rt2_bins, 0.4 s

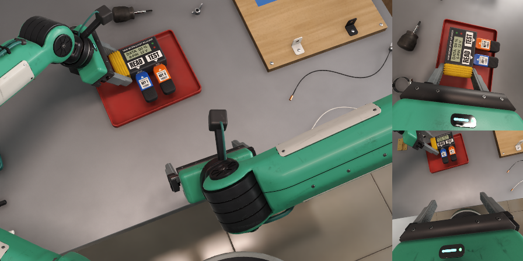R 343 216 980, 43 28 -86, 54 -84 0, 110. L 540 443 848, 29 -41 -87, -80 -60 1, 65. Camera 128 186 1740, 32 7 -94, 22 -98 1

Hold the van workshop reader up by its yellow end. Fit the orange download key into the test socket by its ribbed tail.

0 128 128 128 128 128 128 0 128 128 111 128 128 128 128
